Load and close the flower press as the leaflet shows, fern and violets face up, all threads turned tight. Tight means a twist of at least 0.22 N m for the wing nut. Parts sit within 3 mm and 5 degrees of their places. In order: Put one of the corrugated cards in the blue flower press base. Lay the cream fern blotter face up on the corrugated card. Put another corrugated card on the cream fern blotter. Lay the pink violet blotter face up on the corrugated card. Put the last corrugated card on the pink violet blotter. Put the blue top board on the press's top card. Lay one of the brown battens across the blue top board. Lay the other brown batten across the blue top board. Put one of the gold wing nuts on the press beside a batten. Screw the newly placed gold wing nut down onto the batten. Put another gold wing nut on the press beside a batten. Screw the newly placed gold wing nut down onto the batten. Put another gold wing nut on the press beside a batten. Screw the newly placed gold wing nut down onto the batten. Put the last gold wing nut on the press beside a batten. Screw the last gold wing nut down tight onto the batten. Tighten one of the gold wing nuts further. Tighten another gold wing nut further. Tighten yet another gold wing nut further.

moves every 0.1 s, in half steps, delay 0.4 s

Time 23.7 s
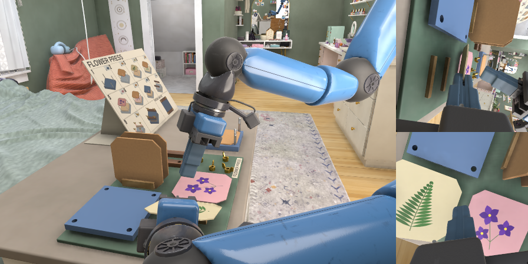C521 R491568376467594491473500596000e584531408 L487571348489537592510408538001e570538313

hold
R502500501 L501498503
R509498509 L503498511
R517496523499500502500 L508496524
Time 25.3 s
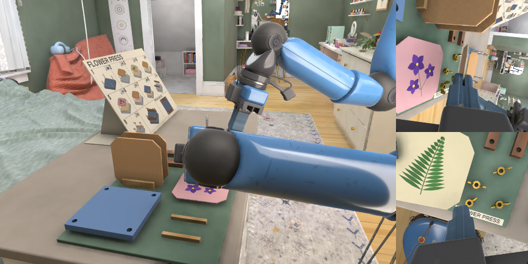C521 R520565412467594496479496598000e612541422 L497563391489541590511410543001e582541322

R567518583507502495500 L521484597
R564520581507504495500 L521486597
R558522574508504497500 L521488597
R551520566508502497500 L520490599498500499500
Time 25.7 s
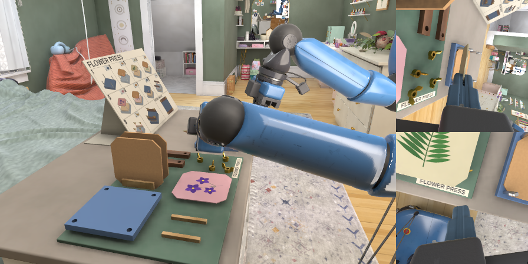C521 R535567430470595502481492598000e626542423 L502559413488543590511411544001e581540327

R537516549 L520492599497500501500
R523510530504502497500 L519496596
R510506515 L513504582
L509508561
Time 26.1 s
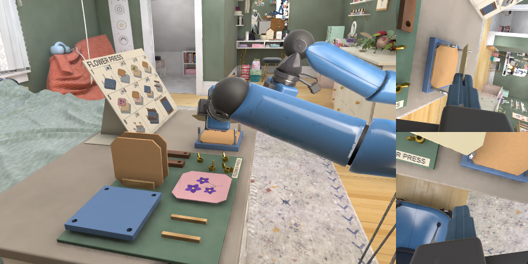C521 R548571446472596507483488598000e637541420 L507556435488544589511411545001e578539334

L504506531
hold
L498500499
hold
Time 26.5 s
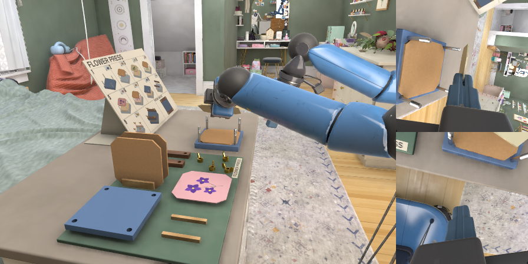C521 R551573451473596509484486598000e638541419 L511557453487544589512412546001e574536344

hold
L500504500
L500510500
L501522503
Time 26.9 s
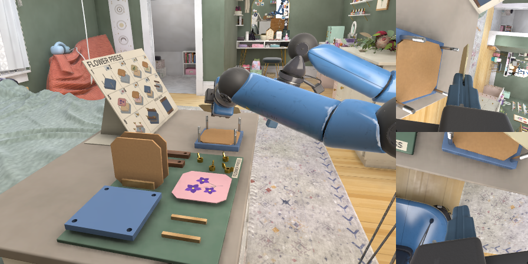C521 R551573450473596509484486598000e638541419 L511557454487544589512412545001e573535345

L501530503
L501534503
L502536505498500499500
L502534505
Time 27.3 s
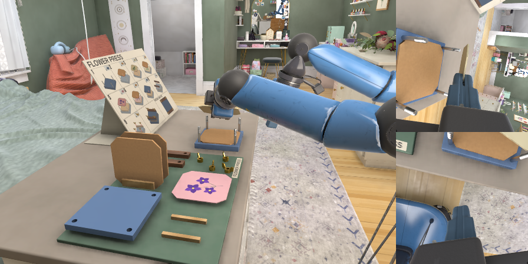C521 R551573451473596509484486598000e638541419 L511560455488544589512412546001e573535345

L500528504
L501522503
L502516501
L502508501
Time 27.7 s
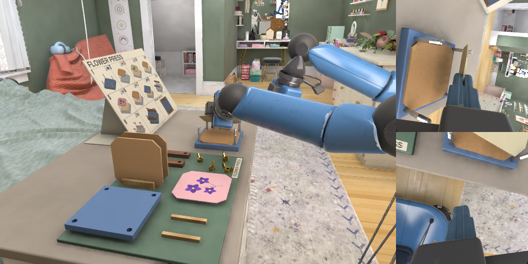C521 R551573450473596509484486598000e638541419 L511568456488545589511412546001e573535346

L502504501500500500518
L502502501
hold
L500500500
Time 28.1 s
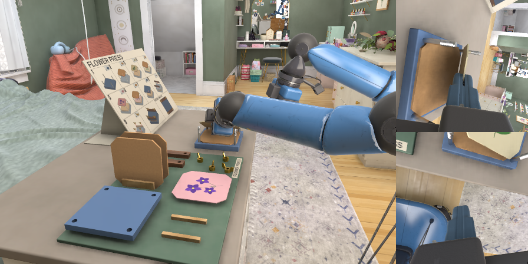C521 R551573450473596509484486598000e638541419 L511571456488545589511412546001e572534346

hold
hold
hold
L498504499
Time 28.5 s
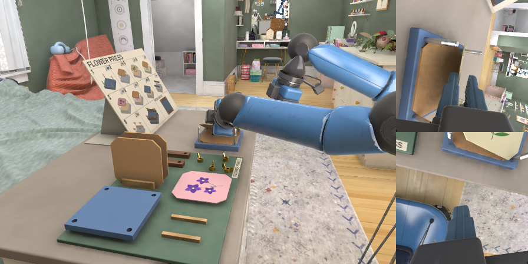C521 R551573450473596509484486598000e638541419 L511572456488545589511412546019e572534346

L499510497
L499520493
L498528490
L497526485
L495522479
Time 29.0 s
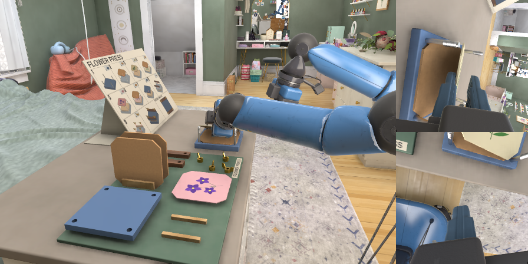C521 R551573450473596509484486598000e638541419 L511573456488545589511412546019e572534346

L493512471
L492504469
L494500477
L496500486
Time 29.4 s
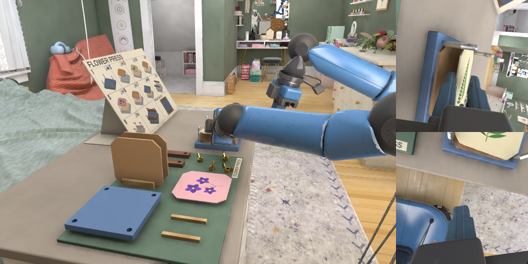C521 R551573451473596509484486598000e638541419 L510579453488545589511412546019e572535345

hold
L501498498
hold
hold
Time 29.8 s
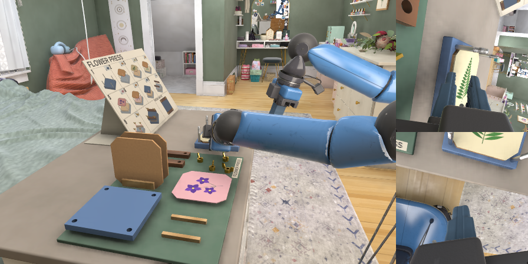C521 R551573450473596509484486598000e638541419 L509579447488545589511412546019e573536342

L499488497497500501500
L497476496493500501503
L491472504484498501500
L484472514472494501500
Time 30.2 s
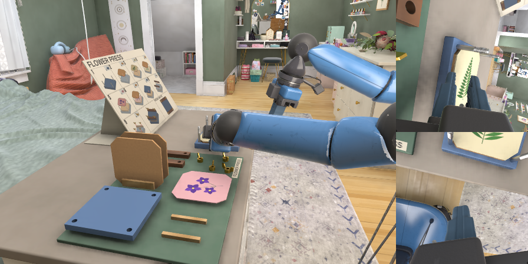C521 R551573451473596509484486598000e638541419 L509579447488545589511412546019e573536342

L475470516468492501500
L468468510467492503500
L460462495466494505500
L450454476466496505500
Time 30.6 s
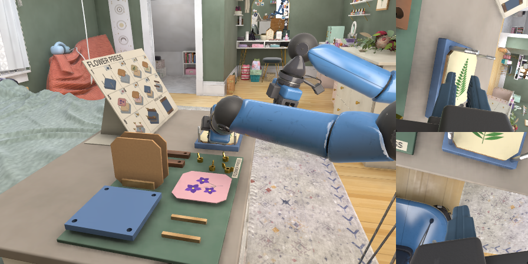C521 R551573450473596509484486598000e638541419 L507573448486556582511419557019e572535344

L439454457467498507500
L435458443467498507500
L438464433466500509500
L440470425468504510500
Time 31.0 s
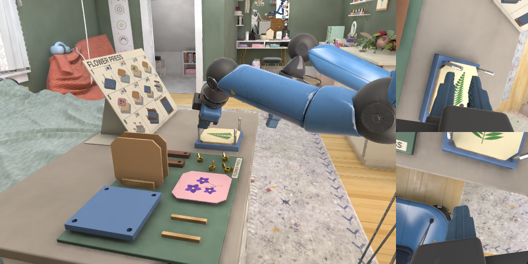C521 R551573451473596509484486598000e638541419 L498565447480574564510436576022e565529352

L446476422468506510500
L449480421466506509500
L453484418466506509500
L455488418466508509500
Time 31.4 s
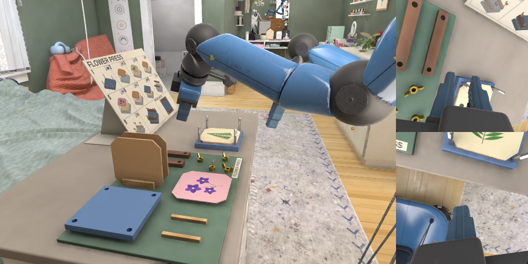C521 R551573451473596509484486598000e638541419 L484557433474586544514458590022e557524355

L460492425469508508500
L467492435472508506500
L475496453480506503500
L485498472489504503500
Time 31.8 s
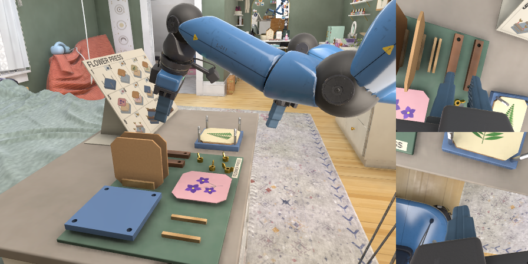C521 R551573450473596509484486598000e638541419 L473553414470593523521483596022e551521355

L495498488495502502500
hold
hold
hold
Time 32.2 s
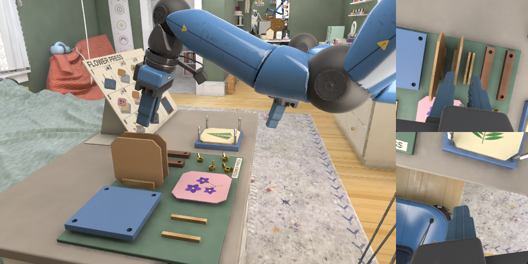C521 R551573450473596509484486598000e638541419 L467552404467594510526499597022e549520354

L498504499
L497510501
L496518500500498500500
L493524501
L493526501
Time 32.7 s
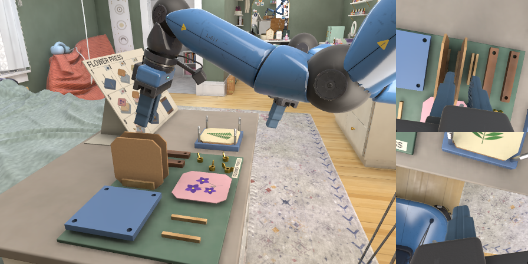C521 R551573451473596509484486598000e638541419 L467552403467594509526500597022e549520354

L492524503
L492522503
L493518501499500502478
L496512500
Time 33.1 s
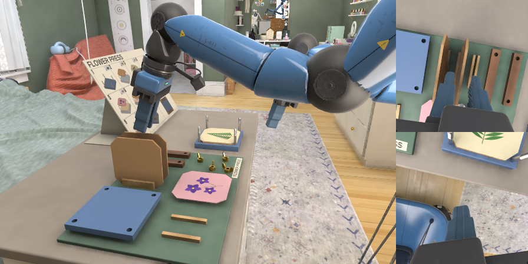C521 R551573450473596509484486598000e638541419 L465556404467594509525500597022e548520354

L499508502
hold
L500500500
hold
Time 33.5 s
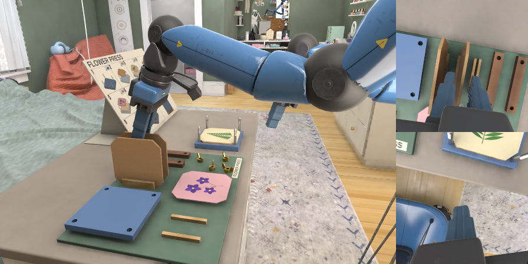C521 R551573450473596509484486598000e638541419 L464561404467594508525500597022e548519354

hold
hold
hold
L500492500
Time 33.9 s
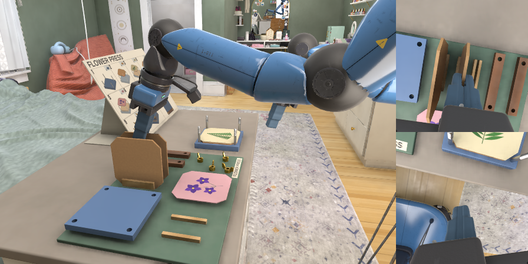C521 R551573450473596509484486598000e638541419 L464562404466594508525500597003e548519354

L500482500
L500468500
L504458502501500498500
L512456511506500497500
L523460526514500496500
L538470543523500494500
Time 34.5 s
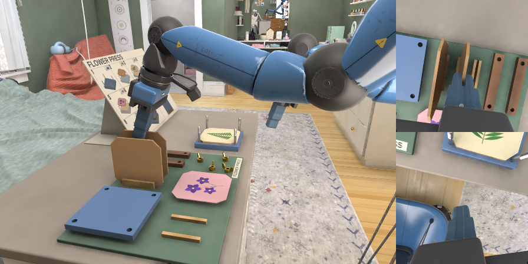C521 R551573450473596509484486598000e638541419 L464559404466594508525500597003e547519354

L553480558531500494500
L559486563534500491500
L560488566537500490500
L560492566537500490500
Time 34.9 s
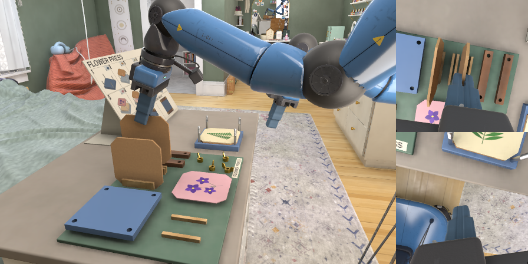C521 R551573450473596509484486598000e638541419 L467550408469594516525492597003e548519355

L560494566537500490500
L559494565538500493500
L559496563538500493500
L559502560537502490500
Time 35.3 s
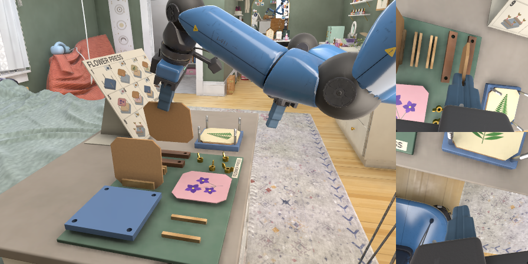C521 R551573450473596509484486598000e638541419 L480547422475588540523466591003e555524353

L555508558537502490500
L553520558536500492500
L550530556536500492500
L545538548536500492500
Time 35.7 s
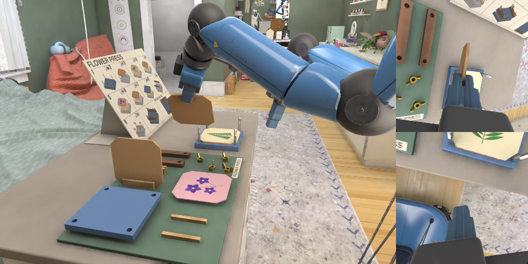C521 R551573450473596509484486598000e638541419 L494546437480575563520440578003e563530350

L538540540531500492500
L526532527522500496500
L515520515514500499500
L506510506
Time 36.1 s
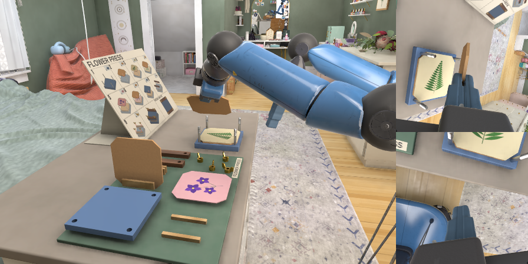C521 R551573450473596509484486598000e638541419 L505551449485557581515420558003e571534346

hold
hold
hold
L502504501
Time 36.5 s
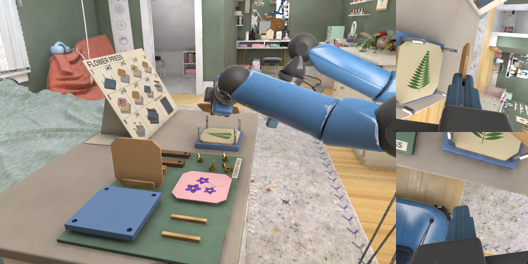C521 R551573450473596509484486598000e638541419 L510557455487544589512412545003e573535345

L502510501
L502520501
L503528504
L504534505
L502534505498500499500
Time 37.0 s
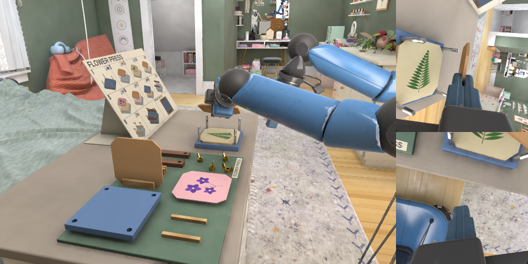C521 R551573450473596509484486598000e638541419 L511558455487544589512412546003e573535345

L503532504
L503528504
L503522504
L501512503
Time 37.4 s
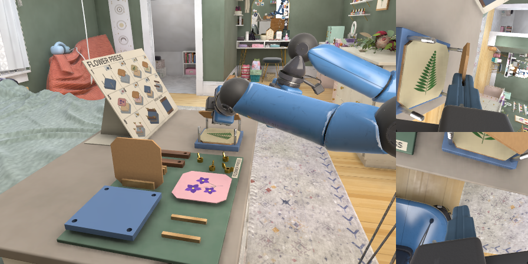C521 R551573450473596509484486598000e638541419 L511565456487544589512412546003e573535345

L501508503
L502504501500500500518
L500502500
hold
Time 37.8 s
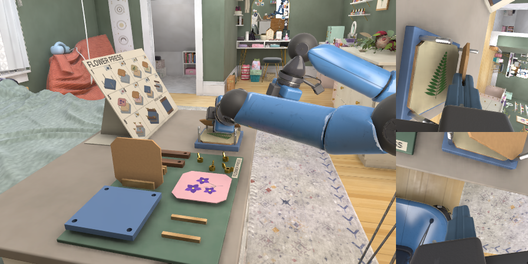C521 R551573450473596509484486598000e638541419 L512570457487545588512412546003e573535346

hold
hold
hold
L500500500
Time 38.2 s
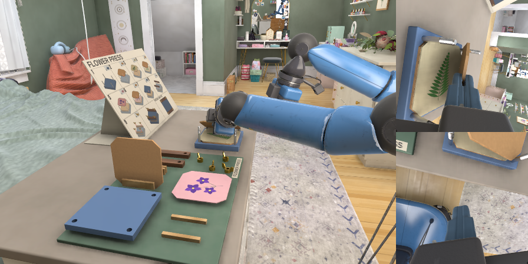C521 R551573450473596509484486598000e638541419 L512571457487545589512412546003e573534346

L501504498
L500510496
L499520493
L497528492
L497526485
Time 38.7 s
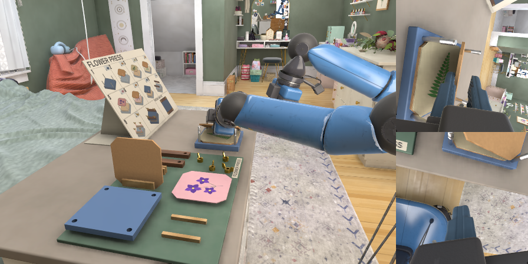C521 R551573450473596509484486598000e638541419 L512571457487545588512412546021e573534346

L494520477
L494512469
L492502469
L494500477
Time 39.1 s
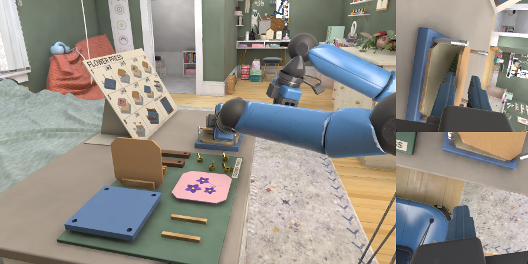C521 R551573450473596509484486598000e638541419 L511576455487545588512412546021e573535346

L496500486
L498498495
hold
hold
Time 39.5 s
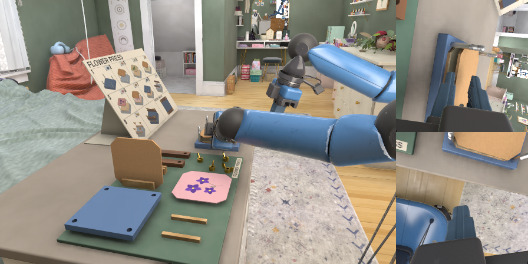C521 R551573450473596509484486598000e638541419 L510579449487545588512412546021e574536342

R491498491499500502500 L500490487498500499500
R481496481499498502500 L497480471492500498500
R461494466497496501500 L491482448480498499500
R444492452496496503500 L486490425471498498500
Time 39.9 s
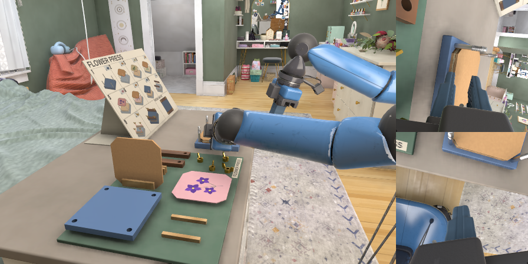C521 R551573451473596509484486598000e638541419 L509578448487545588512412546021e574536342

R432492441495496504500 L481494411471498496500
R425494436494494506500 L481496404475498496500
R425498433493494505500 L481498399483500498500
R426502434494496503500 L482498398492502498500
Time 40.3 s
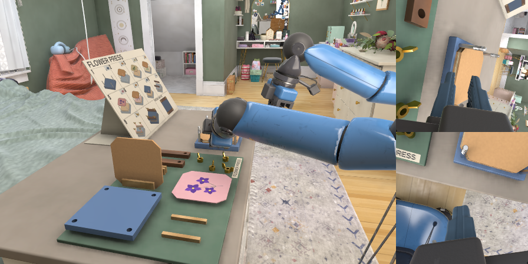C521 R543572443472596507482487598000e633542422 L508575436487556582510419558021e576538337

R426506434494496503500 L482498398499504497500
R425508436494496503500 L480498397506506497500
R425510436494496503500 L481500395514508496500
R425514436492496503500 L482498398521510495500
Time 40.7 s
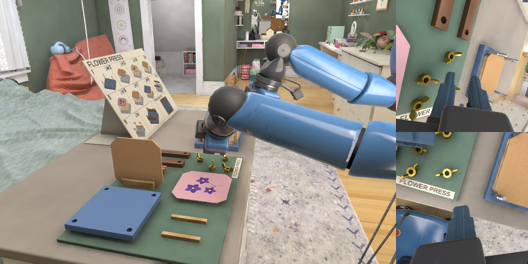C521 R526572429469595502479491597000e620542424 L503574414488567573508427568021e579540330

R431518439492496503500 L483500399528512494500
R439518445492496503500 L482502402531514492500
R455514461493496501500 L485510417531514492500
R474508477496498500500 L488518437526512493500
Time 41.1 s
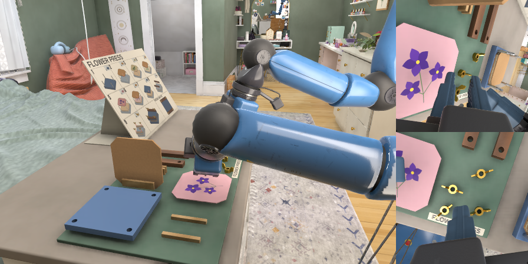C521 R510574414467594497476495597000e606540422 L499574391494560580510421560021e580540324

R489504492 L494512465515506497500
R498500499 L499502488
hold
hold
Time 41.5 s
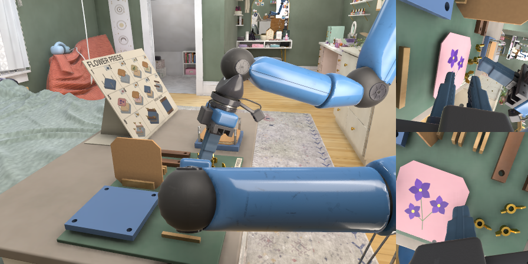C521 R499577405467594492474499596000e597538420 L496576373505540591510409540021e572538319

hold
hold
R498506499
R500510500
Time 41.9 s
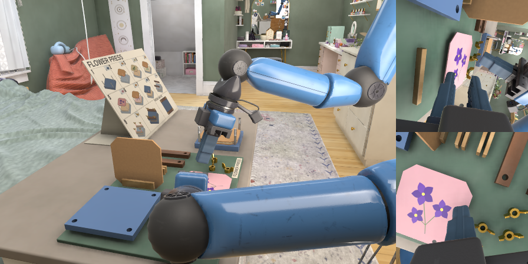C521 R499577405467594491474499596000e597537420 L496576372506538592510408538021e571538319

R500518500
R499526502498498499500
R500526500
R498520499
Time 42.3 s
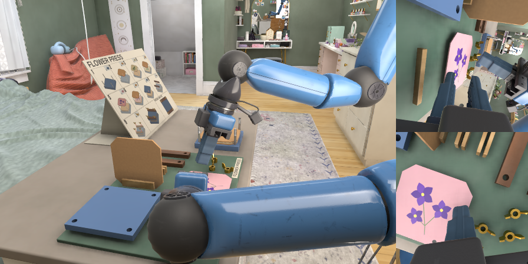C521 R499579405467594491474499596000e597538420 L496577371506538592510408538021e571538319

R501514498
R500510500 L500500500
R500508500
R500506500
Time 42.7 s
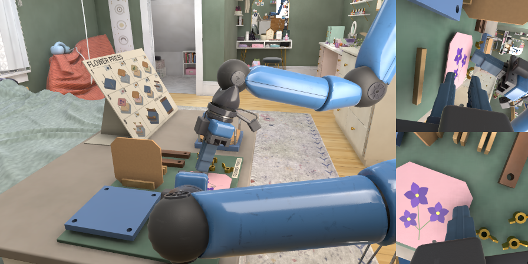C521 R499584405467594490473500596000e597538420 L496577372506538592510408538021e571538319

hold
hold
L498502504
L500504509
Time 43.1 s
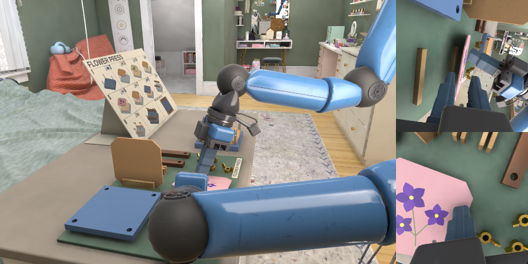C521 R499586405467594490473500596000e597538420 L496577371506538592510408538021e570538319

L501508516
L500512522
L499512527
L500512525
L501510523
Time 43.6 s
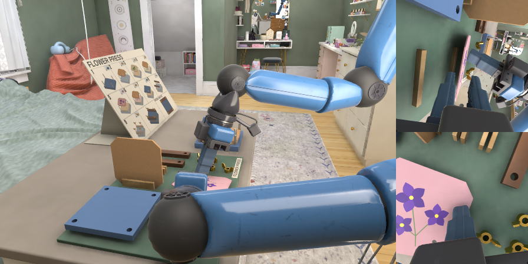C521 R499586405467594490473500596000e597538420 L496577373506538592510408538021e570538319

L501508519500500500479
L500506513
L500504509
hold
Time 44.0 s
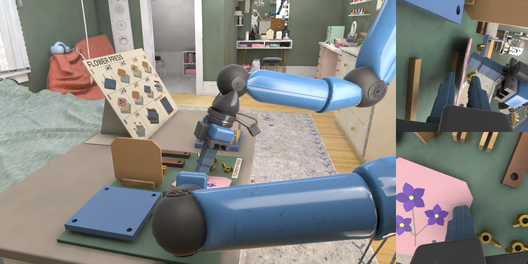C521 R499586405467594490473500596000e597538420 L496580378506538592510408538021e570538321

hold
hold
hold
hold
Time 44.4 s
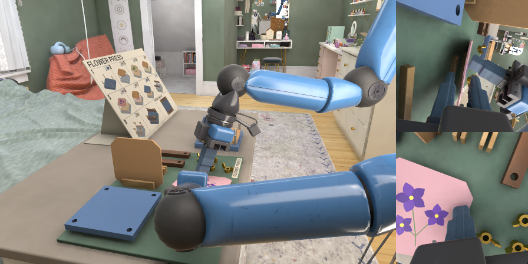C521 R499586405467594490473500596000e597538420 L496581381506538592510408538010e569538321

hold
R501498503
R502490505
R503478508 L500498500496500503500
